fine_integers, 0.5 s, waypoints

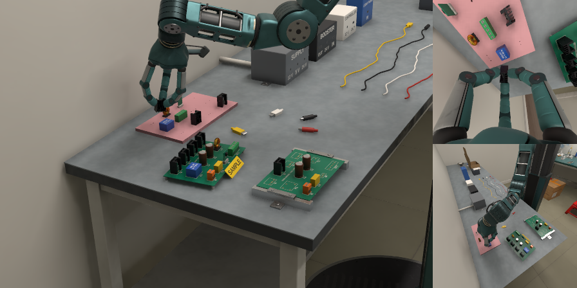R 572 130 95, 21 7 -98, -26 96 1, 19, tips 0 -19 153, 12 7 152, -18 10 152. Base. Camera -13 1522 763, 27 -84 -47, -96 -29 -4
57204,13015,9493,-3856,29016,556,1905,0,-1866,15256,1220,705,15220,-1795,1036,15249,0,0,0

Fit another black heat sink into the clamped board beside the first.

47637,18130,9713,7604,24134,6491,436,0,-1386,15075,651,380,14910,-1787,1063,15310,-1,0,-2
